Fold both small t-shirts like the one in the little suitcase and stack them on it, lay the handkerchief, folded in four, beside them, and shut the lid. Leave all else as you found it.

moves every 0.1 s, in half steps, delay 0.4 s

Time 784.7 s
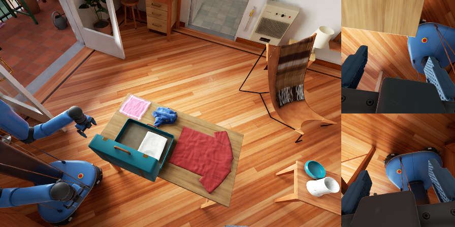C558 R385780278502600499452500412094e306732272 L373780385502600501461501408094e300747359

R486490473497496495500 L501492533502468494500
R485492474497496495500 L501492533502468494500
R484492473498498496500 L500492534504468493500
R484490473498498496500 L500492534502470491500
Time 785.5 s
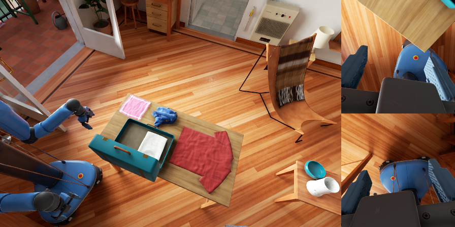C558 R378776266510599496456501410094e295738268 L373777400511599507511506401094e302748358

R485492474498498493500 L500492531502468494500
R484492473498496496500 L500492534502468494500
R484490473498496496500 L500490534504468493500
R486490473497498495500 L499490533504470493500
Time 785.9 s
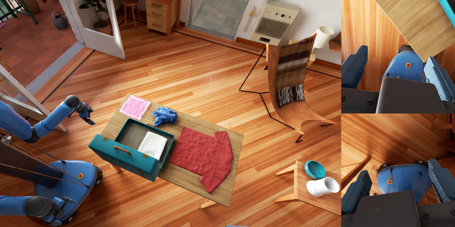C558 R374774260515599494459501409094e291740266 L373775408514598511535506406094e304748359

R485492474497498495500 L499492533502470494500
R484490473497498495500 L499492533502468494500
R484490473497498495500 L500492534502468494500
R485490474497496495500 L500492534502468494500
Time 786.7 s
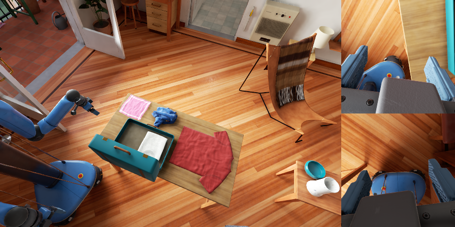C558 R367769248524597491462501407094e281744264 L373771423515596522576503435094e308748362

R485490474497498495500 L499492533502468494500
R485490474497496495500 L499492533502468494500
R484490473498496493500 L499492533502468494500
R488494480 L498492524502478494500
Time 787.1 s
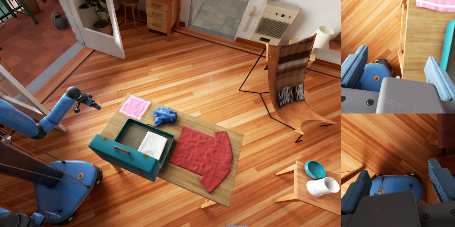C558 R364767242528596490465500406094e277745263 L373770430514595527589499455094e311748365

hold
L499500502500498500500
hold
hold
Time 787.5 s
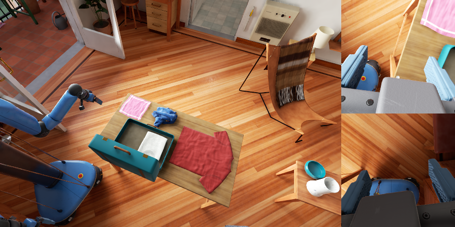C558 R361765237532594489467500406094e273746262 L373768437511594532597496478094e314747368

B497501500
B490503500
B479506500
B469508499
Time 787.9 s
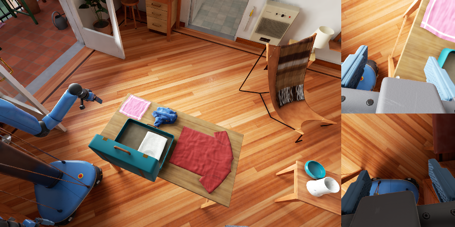C558 R361765236532594489467500406094e273746262 L372768438511594532598495480094e315747369

R491492508 B460511499
B452513499
B447515499
B443515499
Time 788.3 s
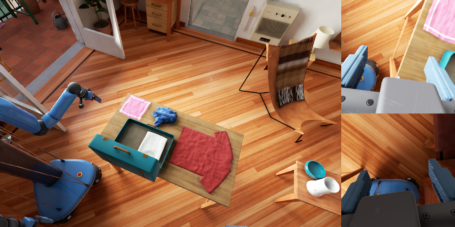C558 R357766240532594489467501406094e270746265 L369768441511594532598496480094e311747372

B442516499
B441516499
B443516499
B446515499
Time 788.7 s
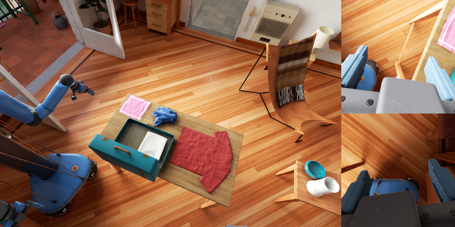C558 R339765256532594489467500406094e254746280 L352768458511594532598495479094e296747387

B451514499
B457512500
B465509500
B474507499
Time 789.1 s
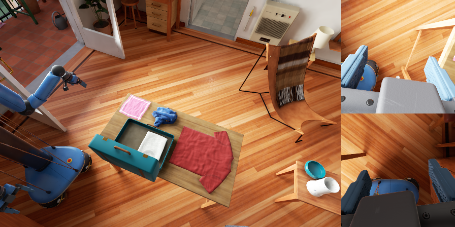C558 R320765275532594489466500406094e234746300 L333768477512594532598495479094e277747406

B484504499
B494502500
B500506500
B501516500
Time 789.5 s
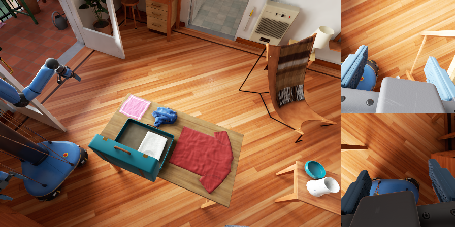C558 R306765289533594488466500406094e220746314 L319768491512594532598495479094e263747420

B500527500
B499536501
B499543501
B499546500
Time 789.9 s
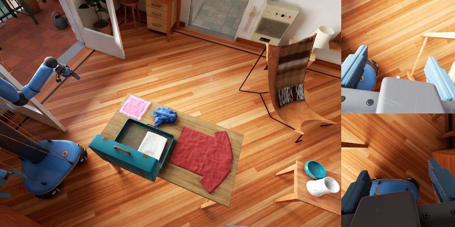C558 R305765291533594489466501406094e217746318 L319767492512594532598495479094e260747424

L502500504500500500500 B500545500
L501498496 B500541500
L499496492 B500535500
B500527500
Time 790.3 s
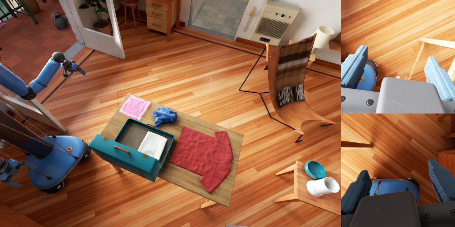C558 R314765306532594489466500406094e225746331 L327768508512594532598495479094e267747437

B500517500
hold
B500501500
hold
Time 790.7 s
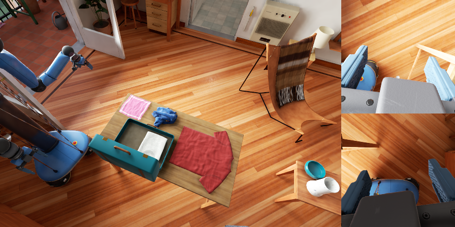C558 R323765322532594489466500406094e234746347 L336768524511594532598495479094e277747453

B500502500
B500503500
B500505500
B500506501
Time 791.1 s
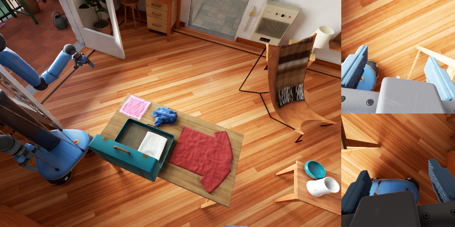C558 R324765325532594489466500406094e236746351 L337768526512594532598495479094e279747457

B500507501
B500507500
B500507499
B500507500
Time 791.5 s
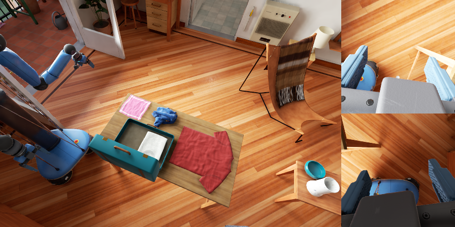C558 R325765325532594489466500406094e237746352 L338768527512594532598495479094e279747458

B500508500
B500509500
B500510500
B500510500
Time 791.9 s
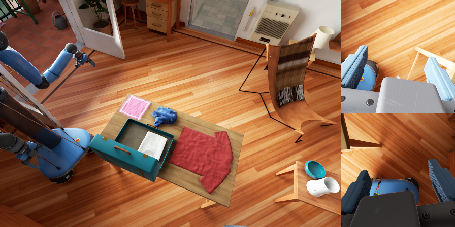C558 R326765328532594489466500406094e238746355 L340768530512594532598495479094e281747461

B500510500
B500510500
B500510500
B500510500
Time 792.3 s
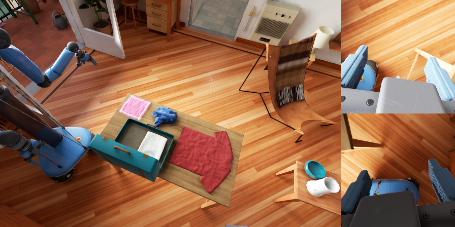C558 R328765332532594489466500406094e240746358 L342768534512594532598495479094e283747464

B500511500
B500511500
B500510500
B500510500
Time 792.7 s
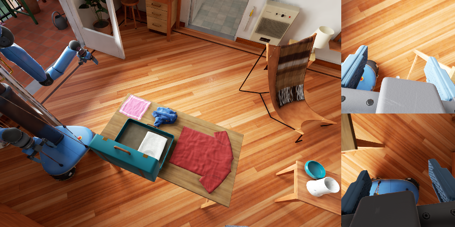C558 R330765336532594489466500406094e243746362 L344768537512594532598495479094e285747468

B500510500
B500509500
B500508500
B500508500
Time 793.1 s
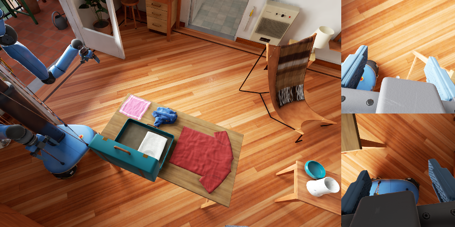C558 R333765340532594489466500406094e245746366 L346768542512594532598495479094e287747472

B500508500
B500507500
B500506501
B500505501
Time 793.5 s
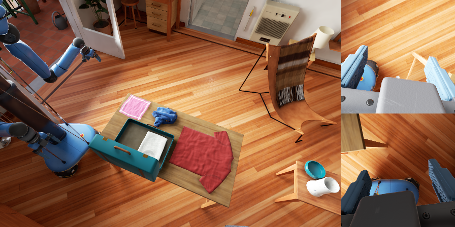C558 R335765343532594489466500406094e247746370 L348768545512594532598495479094e289747476

B500505500
B500504499
B500503500
hold
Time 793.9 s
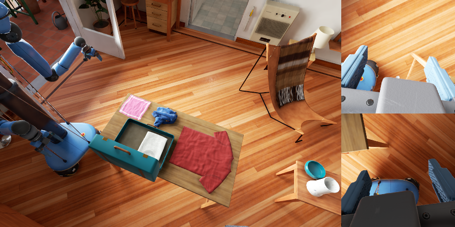C558 R336765346532594489467500406094e249746372 L349768548511594532598495479094e291747478

hold
hold
hold
hold
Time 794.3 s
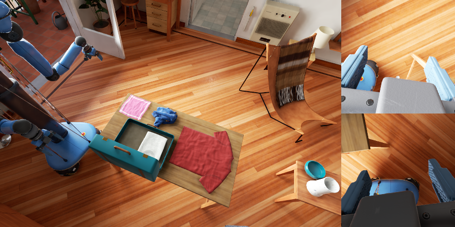C558 R337765348532594489467500406094e249746374 L350768549511594532598495479094e292747480

hold
hold
hold
hold
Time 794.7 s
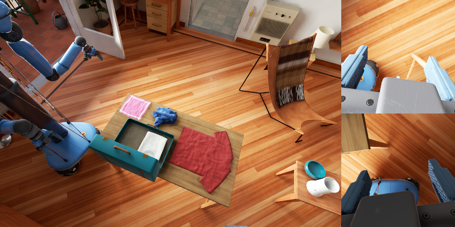C558 R337765347532594489467500406094e249746374 L350768549512594532598495479094e292747480

hold
hold
hold
hold
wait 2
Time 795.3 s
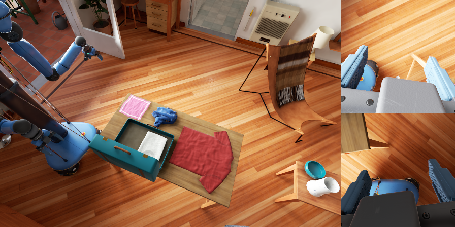C558 R337765347532594489467500406094e249746374 L350768549512594532598495479094e292747480

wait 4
L506504502493488496500
L513508503488476492500
L516510506486474491500
L516510506485474490500
L517508504485474490500
L516508503485474490500
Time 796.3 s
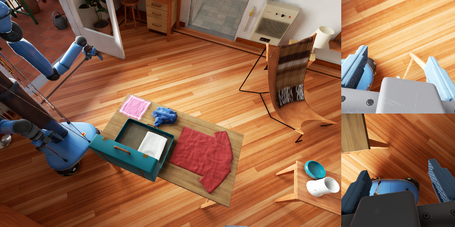C558 R337765347532594489467500406094e249746374 L351768549511595529599493486094e293747481

L515508504485472490500
L516510506486472491500
L517510504486474491500
L517508504485474490500
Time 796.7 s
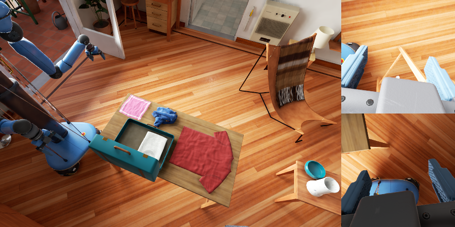C558 R337765347532594489467500406094e249746374 L355771550513597521599485507094e296746485

L516508506485474490500
L516508506485474490500
L517508504485474490500
L517508504486474491500
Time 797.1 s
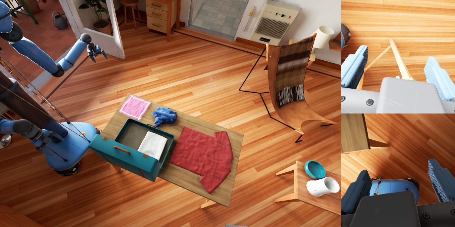C558 R337765347532594489467500406094e249746374 L359773551516598513593480530094e299745488

L517508504486474491500
L517508504485474490500
L516508506485474490500
L516508506486474491500
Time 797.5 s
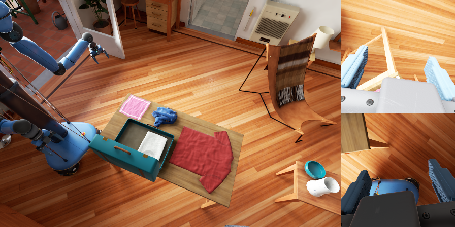C558 R337765347532594489467500406094e249746374 L363775553522597506584479551094e301744492

L519508505486472491500
L519508505485472490500
L516508506485474490500
L518506507486474491500
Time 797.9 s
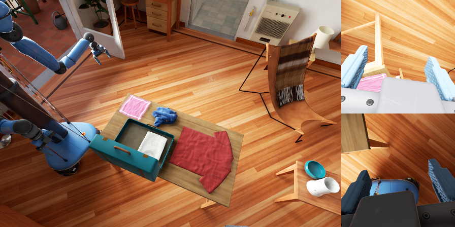C558 R337765347532594489467500406094e249746374 L366777554528596500570480569094e302744494

L519506505486474491500
L516506506486476491500
L509504505491484495500
hold
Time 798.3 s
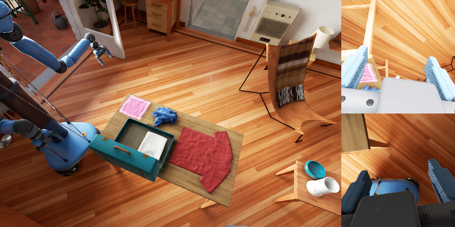C558 R337765347532594489467500406094e249746374 L371779555535594495552485584094e303743496

hold
L498500499
hold
hold
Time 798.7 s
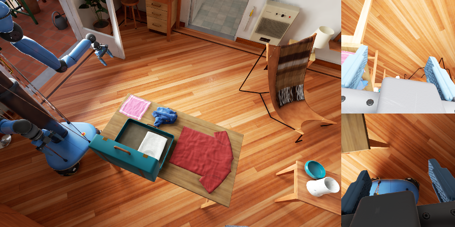C558 R337765347532594489467500406094e249746374 L374780556540591493538490592094e303743497

R469508484500500503500 L486500501502496504500
R441516468499500504500 L473500504504492511500
R429520463499500507500 L466500503505490512500
R427520462499500507500 L466500503505490512500
R429520463499500507500 L466500503504490514500
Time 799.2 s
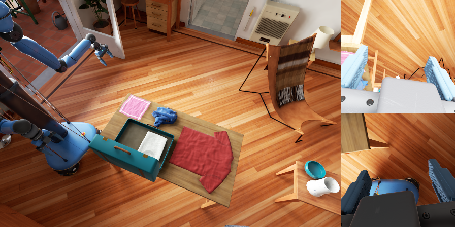C558 R337765347532594489467500406094e249746374 L373780556540591494538490592094e303743497

R432520463499500507500 L469500503506490515500
R432518463498500506500 L471502504507490514500
R432518463498502506500 L469502503505490512500
R430518465499502507500 L468500504504490514500
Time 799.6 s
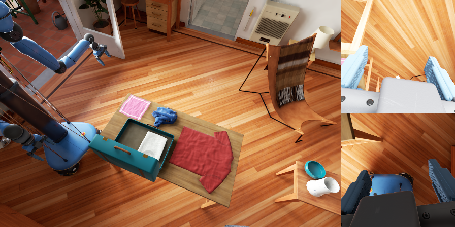C558 R322769340528595489467499406094e240747376 L367780557532595499533489594094e301743495

R430520465499500507500 L468500504504490514500
R432520463499500507500 L467500501504490514500
R432518463499500507500 L469500503505488512500
R430518462499500507500 L469500503507490514500
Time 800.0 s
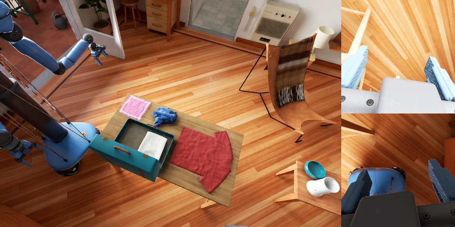C558 R307773332524596488466496406094e231748379 L360781557522597505526489596094e300744493

R435518466498502506500 L470500501505490512500
R460512479 L483500501502494507500
L494500500
R500500500499500502500
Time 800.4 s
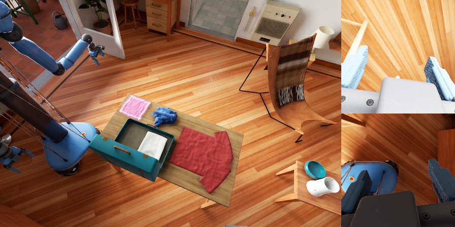C558 R291778324519597488467495406094e227748384 L353781558512599510519487597094e299745491

hold
hold
B504500500
B511500500
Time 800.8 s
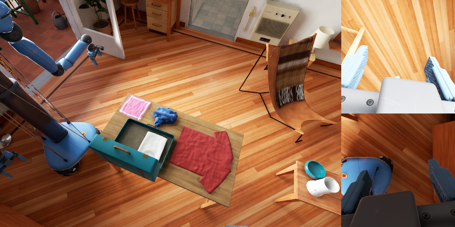C558 R282781319517598487466493406094e226747387 L348781558505599513516486598094e298745490

B519500501
B525500501
B531500501
B535500501
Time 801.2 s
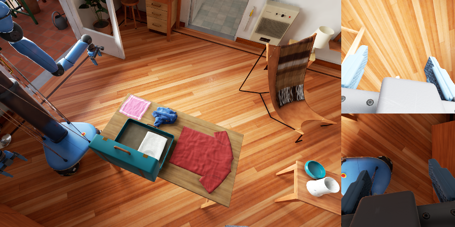C558 R283780319516598487466493406094e226747386 L349781558505599513516486598094e299745490

B537500501
B538500501
B537500501
B534500501
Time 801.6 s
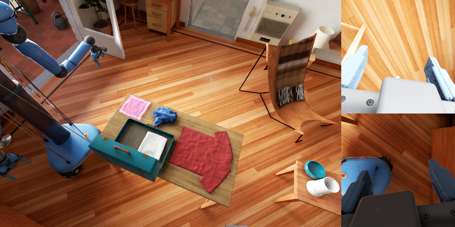C558 R292780314516598487467493406094e235747381 L358781553506599513516486598094e308745485

R500498500 B530500501
B525500501
B519500500
L496498502500500500500 B512500500
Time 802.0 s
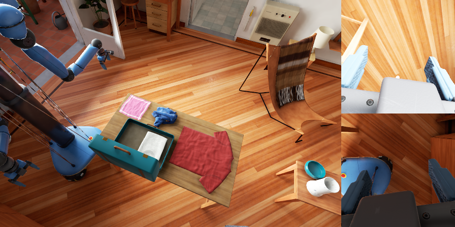C558 R307781306516598487467493406094e250747373 L372781545505599513515486598094e322745477

L495498503
B500501500
B499504500
B500507500
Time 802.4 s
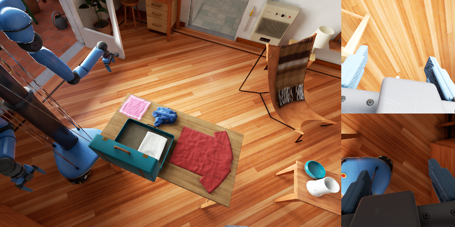C558 R318781300516598487467493406094e261747367 L383781540505599513515486598094e332745471

B501510500
B501513500
B501516500
B500518500
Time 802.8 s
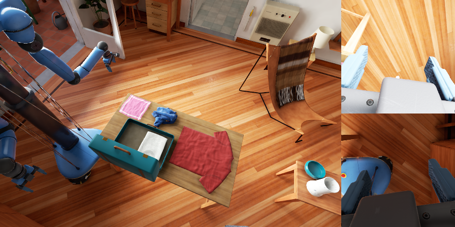C558 R319780300516598487467493406094e262747367 L383780540505599513515486598094e334745472

B500520500
B500523500
B500526500
B500528500
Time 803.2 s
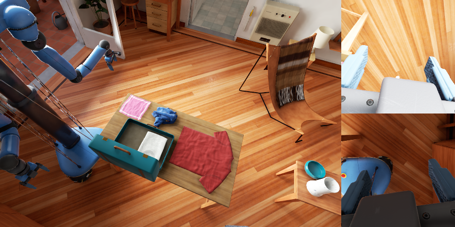C558 R322781305516598487467493406094e265747372 L386781545505599513515486598094e336745476

B500530500
B500533500
B500536500
B500538500
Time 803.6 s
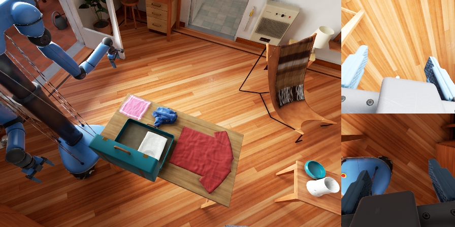C558 R327780314516598487467493406094e270747381 L391780554505599513515486598094e341745485

B500539500
B500541500
B500544500
B500545500
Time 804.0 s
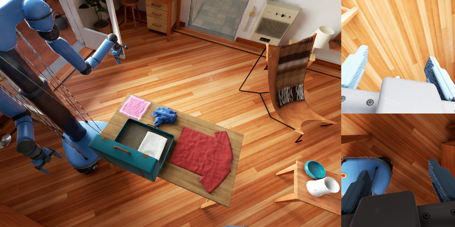C558 R334781326516598487467493406094e277747394 L398781566505599513515486598094e349745498

B500547500
B500548500
B500550500
B500551500
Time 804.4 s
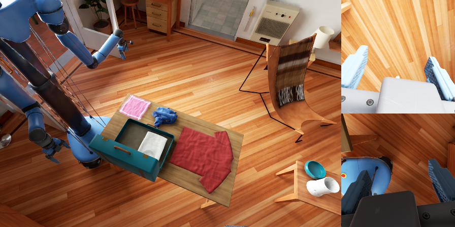C558 R343780343516598487467493406094e286747410 L407781583505599513515486598094e358745514

B500553500
B500554500
B500555500
B500555500
